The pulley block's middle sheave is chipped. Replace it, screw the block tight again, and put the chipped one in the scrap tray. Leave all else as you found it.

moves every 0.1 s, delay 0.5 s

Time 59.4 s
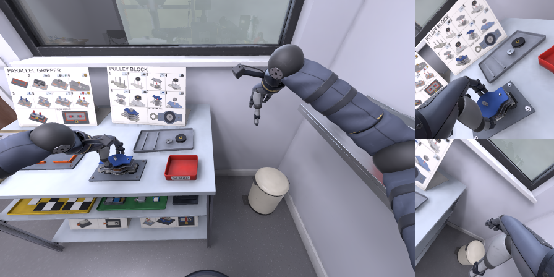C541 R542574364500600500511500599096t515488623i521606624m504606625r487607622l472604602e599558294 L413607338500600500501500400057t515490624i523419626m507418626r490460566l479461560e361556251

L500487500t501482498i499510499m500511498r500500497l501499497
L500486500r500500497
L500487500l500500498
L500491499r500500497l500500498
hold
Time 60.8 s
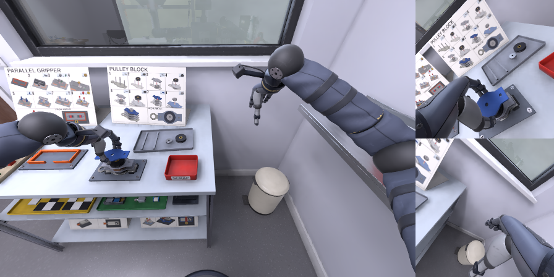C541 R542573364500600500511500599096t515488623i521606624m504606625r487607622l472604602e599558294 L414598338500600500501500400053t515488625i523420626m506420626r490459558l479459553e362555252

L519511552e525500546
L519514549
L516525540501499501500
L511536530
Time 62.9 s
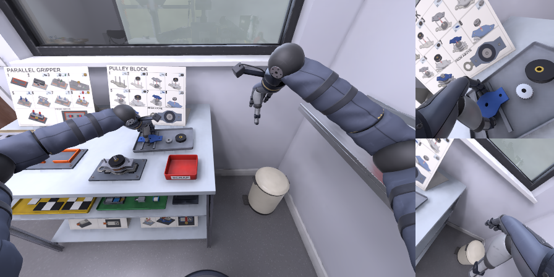C541 R542573364500600500511500599096t515488623i521606624m504606625r487607622l472604602e598557294 L430618381500600500505500400057t515491625i523418625m506418626r490457556l478459551e382563293

L482480454500502500500r500500503
L480486449r500500502l500499503
L480488448499501500500r500500502
L480490447499502500500r500500502l500500503
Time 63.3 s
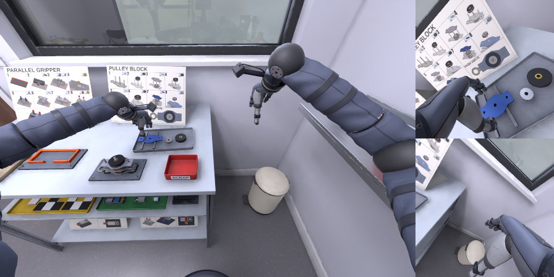C541 R542573364500600500511500599096t515488623i521606624m504606625r487607622l472604602e598557294 L428602376500600500505500400074t515498625i523409625m507409626r490460559l479461554e378556289

L482493449r500500502
L486505461r500500502
L491515475r500500502
L495513489
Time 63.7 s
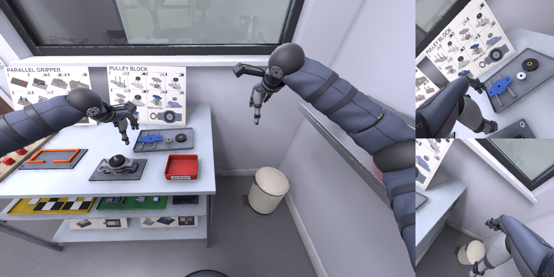C541 R542573364500600500511500599096t515488623i521606624m504606625r487607622l472604602e599557294 L420595355500600501503501400075t514498625i523408625m507409626r490459563l478460557e367555270

hold
L501501500
hold
L500502500500501500500t500497500i500504500m500504500
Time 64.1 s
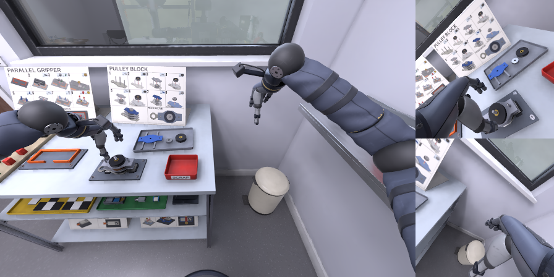C541 R542573364500600500511500599096t515488623i521606624m504606625r487607622l472604602e598557295 L414596339500600501501501400075t514498625i523408625m507409626r490460565l478461559e362555253

L499512500t500496500i500505500m500505500
L499522500
L500522500t500496500i500505500m500505500
L500517500t500496500i500505500m500505500
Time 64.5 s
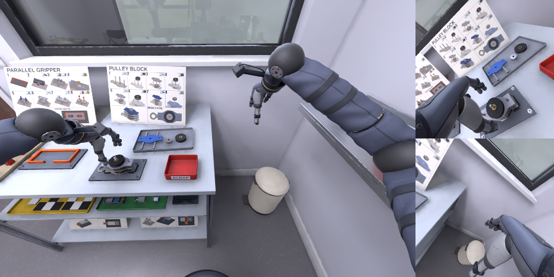C541 R542573364500600500511500599096t515488623i521606624m504606625r487607622l472604602e598557294 L413597338500600500501500400075t515498625i523408625m507409626r490460566l478461559e361555251

L501511499i500505500m500505500
L501505499t500496500i500505500m500505500
L500502500t500496500i500505500m500505500
Lt500496500i500505500m500505500
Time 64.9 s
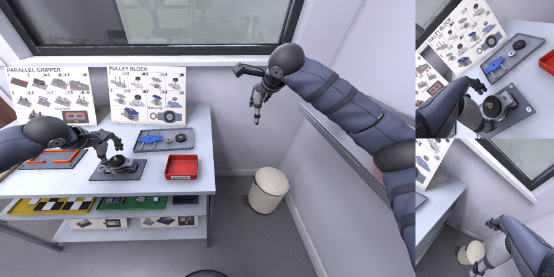C541 R542573364500600500511500599096t515488623i521606624m504606625r487607622l472604602e598557294 L413604338500600500500500400066t515494625i523414625m506414626r490460566l478461559e361556251

Lt500496500i500505500m500506500
Lt500496500i500505500m500506500
Lt500499500i500501500m500501500
Lt501494500i500502500m500503499r500500499
